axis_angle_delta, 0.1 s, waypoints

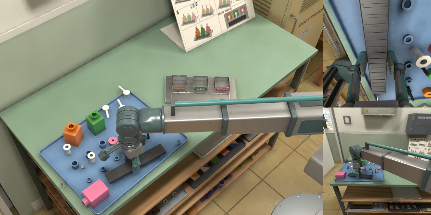R 560 579 41, -1 0 -100, 99 -17 -1, 39. Base. Camera -8 992 1184, 46 -44 -77, -68 -73 1

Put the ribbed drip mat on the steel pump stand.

position: 0.9 -4.6 3.2; rotation: 0.62 -0.61 0.49 0.5; gripper: 3.2
base: 0.0 0.0 0.0
